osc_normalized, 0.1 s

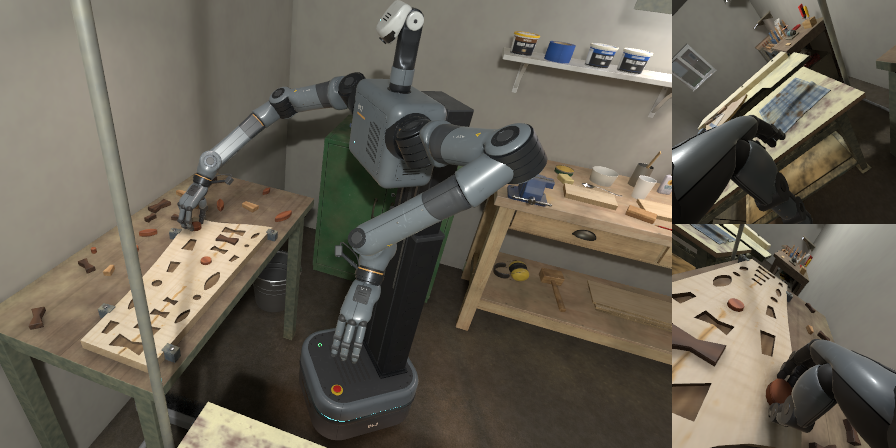R 622 -225 886, -1 2 -100, 77 64 1, 33, tips 17 22 123, 26 72 125, 6 72 124, -14 42 57. L 322 456 984, 0 0 -100, -60 -80 0, 96, tips 17 13 122, 29 -106 123, 6 -107 125, -18 -107 121. Base. Camera 645 1065 1725, -33 -77 -54, -94 33 11

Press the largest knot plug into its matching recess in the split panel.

[0.000, 0.000, 0.000, 0.000, 0.000, 0.000, 0.30, -0.007, -0.008, 0.000, 0.000, 0.013, 0.000, 0.000, 0.013, 0.000, 0.000, 0.000, 0.000, 0.000, 0.000, 0.000, 0.000, 0.000, 0.000, -1.00, 0.000, 0.000, 0.000, 0.000, 0.000, 0.000, 0.000, 0.000, 0.000, 0.000, 0.000, 0.000, 0.000, 0.000, 0.000]
